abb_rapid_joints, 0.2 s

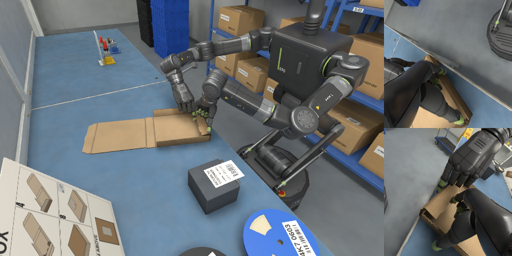R joints 86 27 -70 65 -72 78 127, 578 -87 829, -12 5 -99, 3 100 4, 65, tips 15 -8 124, 15 101 125, 6 44 72, -10 41 63, -21 40 58. L joints 80 14 -54 72 81 -96 -65, 557 31 840, 18 15 -97, 39 90 21, 70, tips 14 11 123, 15 -105 124, 6 -43 74, -10 -40 66, -22 -39 59. Torso joints 180. Base. Camera 949 630 1386, -37 -69 -62, -89 46 2
T_ROB_R: MoveAbsJ [85.9,27.0,-69.7,64.8,-71.8,78.2,127.0], vmax, fine, tool0;
T_ROB_R: g_MoveTo 65.4;
T_ROB_R: Set_thumb [15.0,-7.9,124.2];
T_ROB_R: Set_index [14.6,101.2,125.1];
T_ROB_R: Set_middle [6.3,43.7,72.1];
T_ROB_R: Set_ring [-9.7,40.7,63.2];
T_ROB_R: Set_little [-21.5,39.5,57.8];
T_ROB_L: MoveAbsJ [80.0,13.8,-54.1,72.3,81.1,-95.8,-64.6], vmax, fine, tool0;
T_ROB_L: g_MoveTo 69.7;
T_ROB_L: Set_thumb [14.4,10.5,123.5];
T_ROB_L: Set_index [15.3,-105.0,123.9];
T_ROB_L: Set_middle [6.2,-43.3,74.2];
T_ROB_L: Set_ring [-9.8,-39.8,65.6];
T_ROB_L: Set_little [-21.7,-39.3,59.1];
Set_torso [179.6];
Set_base [0.0,0.0,0.0];

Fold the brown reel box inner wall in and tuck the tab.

T_ROB_R: MoveAbsJ [85.6,26.7,-68.8,63.8,-70.2,79.2,125.3], vmax, fine, tool0;
T_ROB_R: g_MoveTo 67.0;
T_ROB_R: Set_thumb [15.1,-9.5,124.2];
T_ROB_R: Set_index [14.8,104.4,123.9];
T_ROB_R: Set_middle [6.3,43.8,73.5];
T_ROB_R: Set_ring [-9.7,40.7,65.1];
T_ROB_R: Set_little [-21.4,39.5,59.6];
T_ROB_L: MoveAbsJ [79.8,13.9,-54.1,72.2,81.0,-95.6,-64.7], vmax, fine, tool0;
T_ROB_L: g_MoveTo 67.6;
T_ROB_L: Set_thumb [14.9,9.2,124.3];
T_ROB_L: Set_index [14.4,-106.0,122.9];
T_ROB_L: Set_middle [6.2,-43.3,73.8];
T_ROB_L: Set_ring [-9.9,-39.8,65.7];
T_ROB_L: Set_little [-21.4,-39.3,59.0];
Set_base [0.2,0.0,0.0];
